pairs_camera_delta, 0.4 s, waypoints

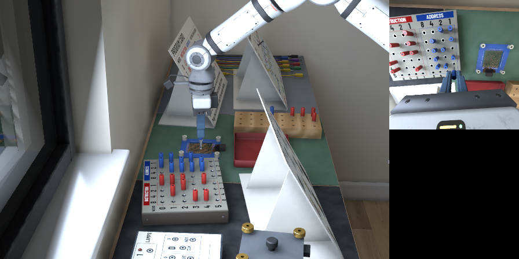R 17 6 1720, 0 90 43, -5 -43 90, 12. Base. Camera 880, 0 -90 -43

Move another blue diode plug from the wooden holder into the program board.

position x=+0 y=+22 z=+11 grip=-12
